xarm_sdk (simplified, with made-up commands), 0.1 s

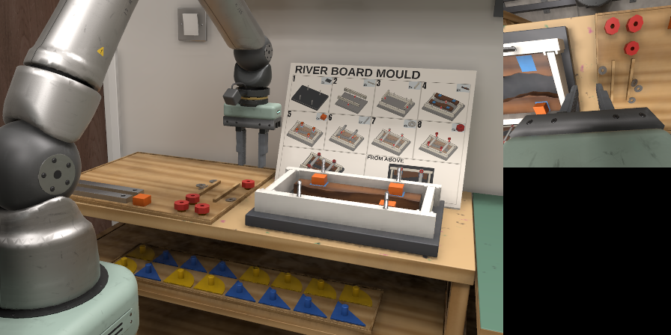R 540 -99 101, 1 0 -100, 2 100 0, 34. Base. Camera -430 -472 375, 90 35 -27, 36 -93 2
arm.set_servo_cartesian([540.3, -99.4, 101.1, -179.9, 0.4, 179.1])
arm.set_gripper_position(263)
base.move(0.0, 0.0, 0.0)

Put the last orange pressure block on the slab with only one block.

arm.set_servo_cartesian([511.8, -42.8, 93.0, -180.1, 0.1, 179.1])
base.move(0.0, -0.2, 0.0)
